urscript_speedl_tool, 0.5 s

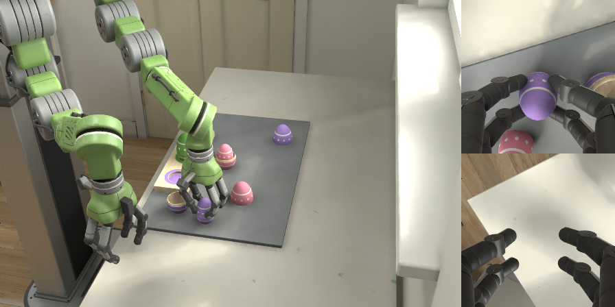R -248 790 827, 0 100 0, 59 0 81, 45, tips 19 -30 146, 18 30 146, -18 31 146, -18 -31 147. L -93 892 1057, 1 100 -1, -86 1 52, 20, tips 20 17 145, 18 -19 146, -18 -18 145, -18 19 145. Base. Camera 946, -2 57 82, 100 3 0

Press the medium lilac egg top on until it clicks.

speedl(in_tool([-0.001, 0.000, 0.001, 0.00, 0.00, 0.00]), a=5) # right
rq_move(164) # right
set_thumb([0.000, 0.000, 0.000]) # right
set_index([0.000, 0.000, 0.000]) # right
set_middle([0.000, 0.000, 0.000]) # right
set_ring([0.000, 0.000, 0.000]) # right
speedl(in_tool([0.002, 0.004, -0.054, 0.00, -0.01, 0.00]), a=5) # left
rq_move(245) # left
set_thumb([0.002, 0.006, 0.003]) # left
set_index([-0.002, -0.009, 0.009]) # left
set_middle([-0.002, -0.007, 0.007]) # left
set_ring([-0.002, 0.007, 0.008]) # left
set_base([0.000, 0.000, 0.000])
